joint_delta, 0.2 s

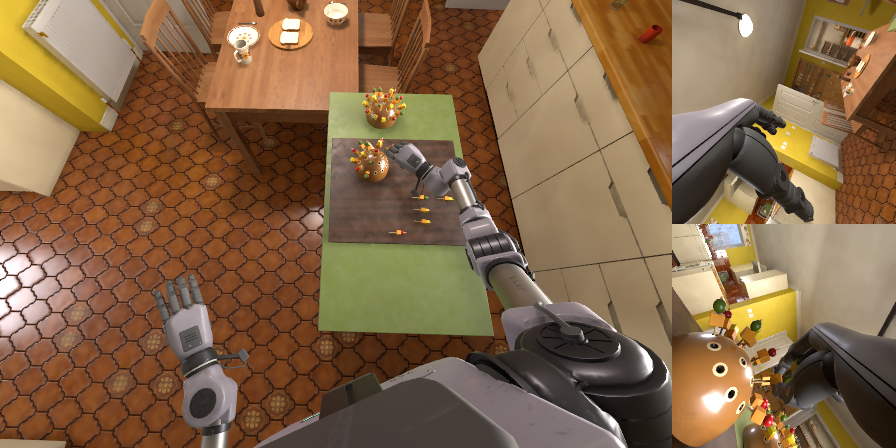R joints 20 31 52 134 -48 -142, 631 -396 120, 87 8 -49, 33 65 69, 0, tips 15 36 124, 21 58 125, 5 45 63, -12 43 56, -28 40 51. L joints -49 23 130 -83 -24 71, 331 314 260, 68 42 -61, -73 29 -62, 96, tips 15 12 123, 26 -105 124, 5 -106 125, -16 -106 122, -40 -102 103. Torso joints 636. Base. Camera 209 -19 840, 29 -11 -95, -35 -94 0

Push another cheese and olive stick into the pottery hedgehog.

R503494487501494489501t506525490i498476488m500500500r500500500l500499501 L499503501501498501500m500500500 B500500500
